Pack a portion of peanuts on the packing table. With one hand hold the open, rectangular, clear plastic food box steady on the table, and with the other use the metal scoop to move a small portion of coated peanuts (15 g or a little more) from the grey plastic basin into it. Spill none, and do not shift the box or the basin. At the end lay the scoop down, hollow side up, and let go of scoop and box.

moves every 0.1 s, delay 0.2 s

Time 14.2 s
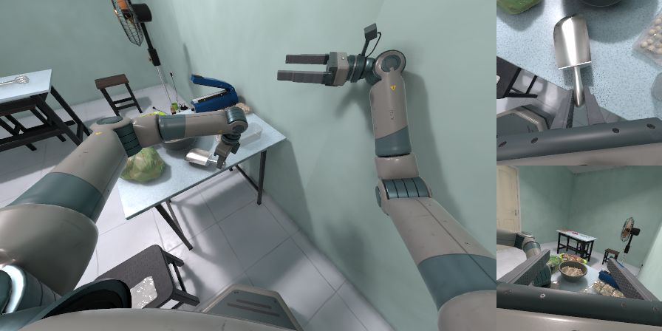C547 R529543395405507531531499595128e605594312 L471641381469594515540499592021e414571344

L494507486500515501500
L497505493500509500500
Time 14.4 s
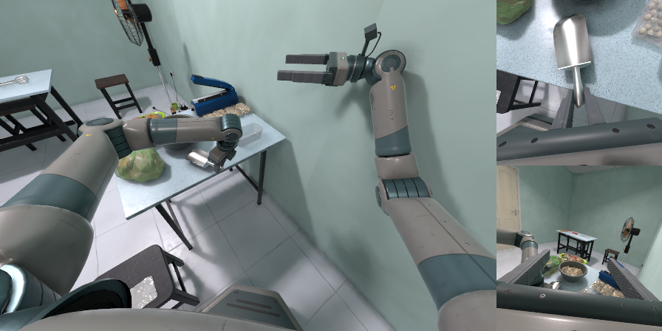C547 R530543395405507531531498595128e605594312 L470642378471594519552499585021e408571342

L498503496
L500500499500501500500
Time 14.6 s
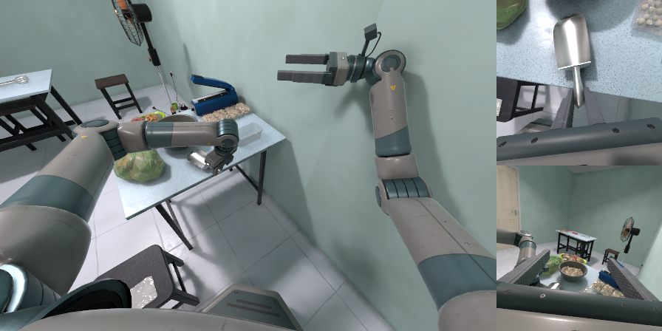C547 R530543395405507531531498595128e605594312 L469643375473594522561499579021e405572341

L500499499
hold
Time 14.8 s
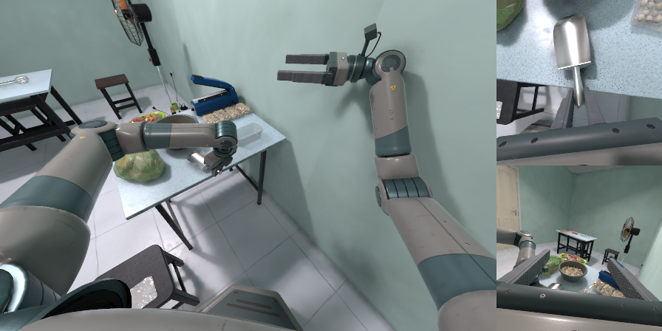C547 R530543395405507531531499595128e605594312 L468644375474594522564499577021e404572340

hold
hold
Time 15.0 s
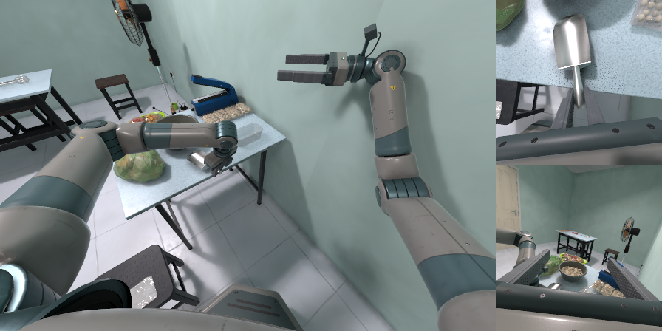C547 R530543395405507531531499595128e605594312 L468644374474594522564500577021e404572340

hold
hold
L500498498
hold
hold
hold
L500499499500500500515
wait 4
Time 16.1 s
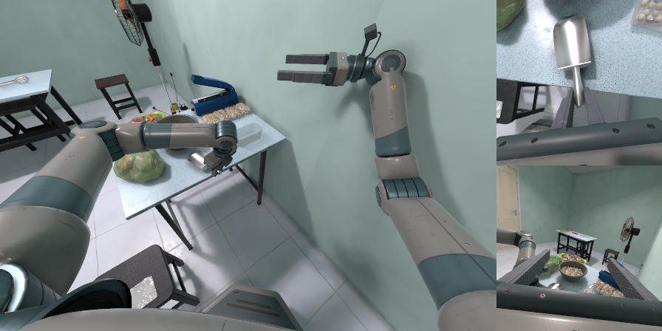C547 R530543395405507531531498595128e605594312 L468644374474594522564500577021e404572340

hold
L500498500501500501500
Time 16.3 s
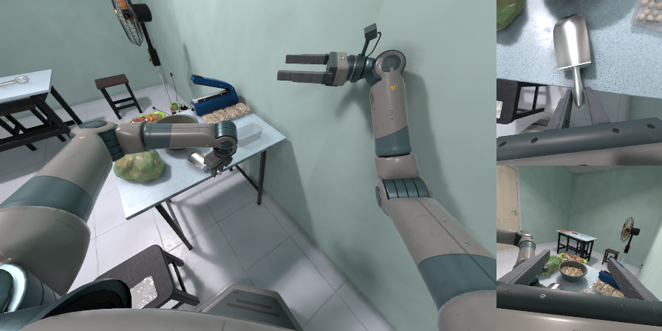C547 R530543395405507531531499595128e605594312 L468644374474594522564500577037e404572340

L499498500503500503500
L499497501505500507500
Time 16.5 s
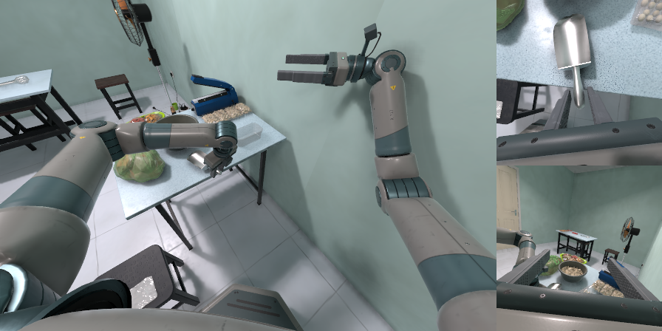C547 R530543395405507531531499595128e605594312 L468644374474594522564500577036e404572340

L498497502510500513500e526495511
L498497502514500519500e538489516
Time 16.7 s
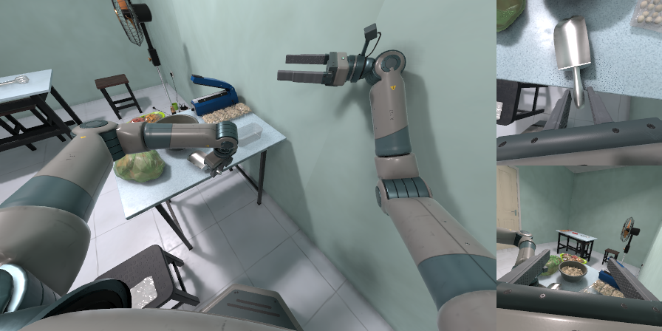C547 R530543395405507531531499595128e605594312 L468644375472593524564499577036e404572340

L497498503518500522500e548482519
L496498503519500522500e553481518
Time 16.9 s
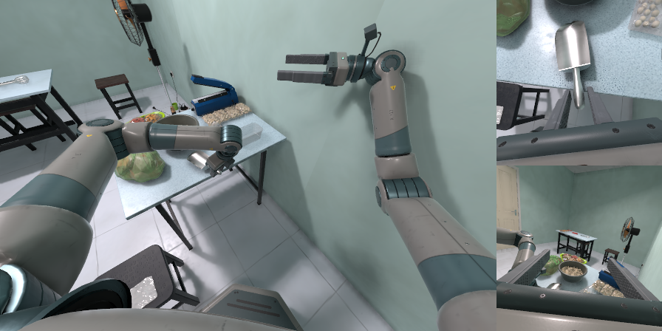C547 R530543395405507531531498595128e605594312 L468644375465589529564500577036e407572342

L496499502516500518500e546484514
L497499502511500513500e536490509
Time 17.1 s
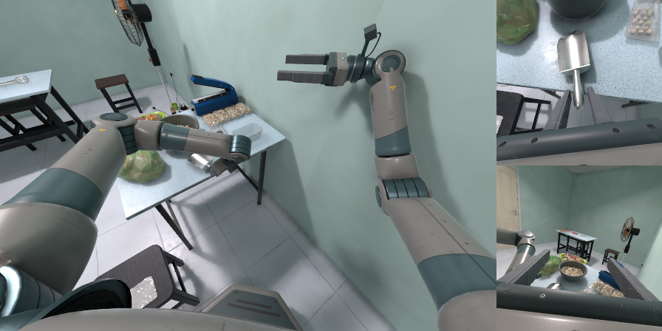C547 R529543395405507531531499595128e605594312 L467644376454580538564500577036e414569345

L498499501506499507500
hold
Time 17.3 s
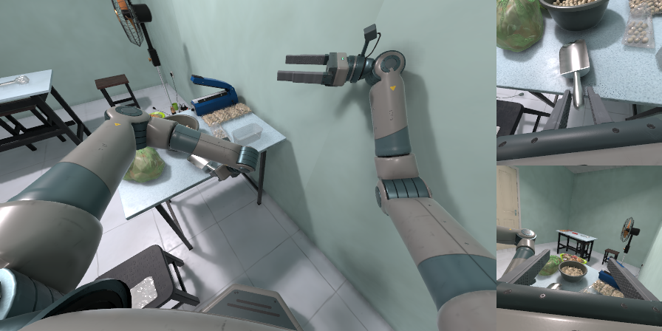C547 R529543395405507531531499595128e605594312 L466644376446571545564500577036e422566348

hold
hold
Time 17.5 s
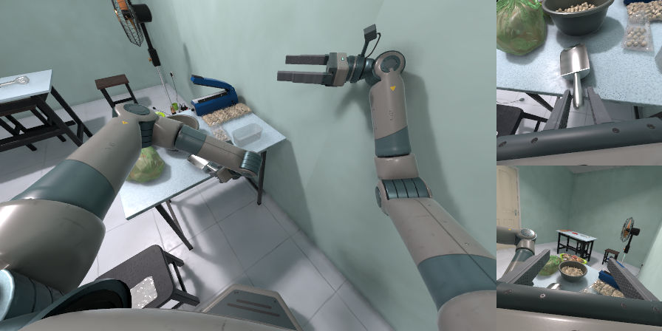C547 R529544395405507531531499595128e605595312 L466644377443567547563500577036e427565349

R500499499500500500460 L500500499500500500464
R500499499500500500460
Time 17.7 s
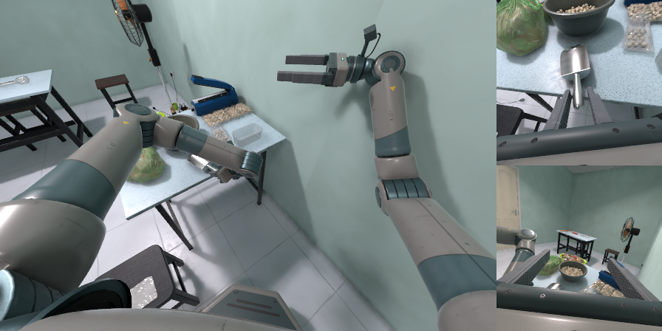C547 R529544395405507531531499595128e605595312 L466644377442567547563500578036e428565349

R500499499500500500460 L500499499
R499499499500500500460
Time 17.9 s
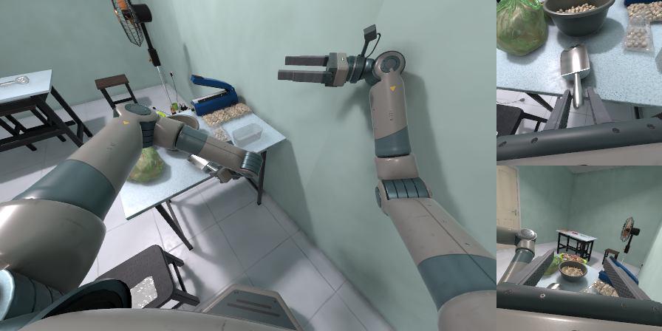C547 R530544395405507531531499595095e605595312 L466644377442567547563500578023e428565349

R499499499500500500468
hold
